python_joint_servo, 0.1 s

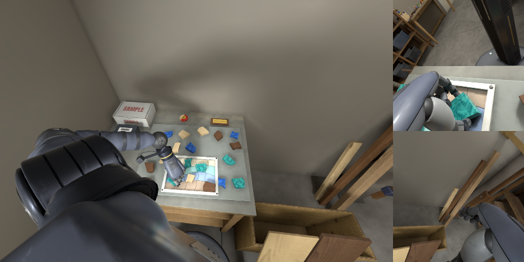R joints 52 73 -25 118 -109 90 -146, 487 -363 438, 0 0 -100, 100 0 0, 96, tips 15 -12 123, 21 106 124, 4 106 125, -13 107 122, -28 104 102. L joints -16 64 -22 105 93 -61 -97, 262 315 30, 1 0 -100, 21 98 0, 25, tips 15 -18 124, 15 -74 125, 7 -44 72, -10 -40 63, -21 -39 57. Torso joints 829. Head 40 50. Camera 109 50 736, 49 41 -77, 64 -77 0
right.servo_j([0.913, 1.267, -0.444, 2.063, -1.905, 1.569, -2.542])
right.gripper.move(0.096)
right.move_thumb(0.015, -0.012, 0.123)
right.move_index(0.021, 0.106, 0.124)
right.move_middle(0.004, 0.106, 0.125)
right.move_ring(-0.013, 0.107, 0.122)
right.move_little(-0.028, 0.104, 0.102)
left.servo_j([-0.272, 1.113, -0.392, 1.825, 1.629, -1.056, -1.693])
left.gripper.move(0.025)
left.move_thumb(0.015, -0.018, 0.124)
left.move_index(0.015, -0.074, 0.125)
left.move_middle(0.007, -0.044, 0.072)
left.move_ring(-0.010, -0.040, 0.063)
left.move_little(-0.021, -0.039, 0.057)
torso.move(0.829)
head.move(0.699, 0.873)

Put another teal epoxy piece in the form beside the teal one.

left.servo_j([-0.283, 1.138, -0.376, 1.855, 1.642, -1.054, -1.674])
left.gripper.move(0.011)
left.move_thumb(0.016, -0.039, 0.120)
left.move_index(0.017, -0.054, 0.121)
left.move_middle(0.007, -0.044, 0.068)
left.move_ring(-0.010, -0.040, 0.061)
left.move_little(-0.020, -0.040, 0.055)
